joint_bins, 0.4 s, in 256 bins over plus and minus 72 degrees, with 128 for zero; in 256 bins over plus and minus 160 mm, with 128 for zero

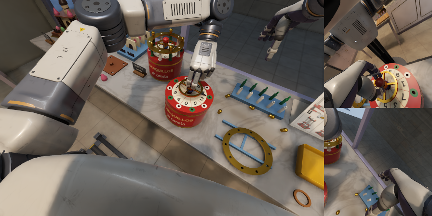R joints 85 44 -56 103 62 -98 48, 589 -208 311, 0 0 -100, 100 0 0, 96, tips 15 -12 123, 21 106 124, 4 106 125, -13 107 122, -28 104 102. L joints 99 6 -97 65 135 -109 -117, 478 -2 205, -5 0 -100, 100 -1 -5, 27, tips 13 -24 125, 24 -66 125, 7 -67 126, -10 -43 56, -22 -42 51. Torso joints 631. Camera 117 17 550, 53 14 -84, 26 -97 0

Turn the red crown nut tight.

128 128 128 128 128 128 128 255 128 128 128 128 128 128 128 128 128 128 128 128 128 128 128 132 156 124 161 133 185 195 89 129 129 128 128 127 128 128 127 128 128 129 131 128 129 130 129
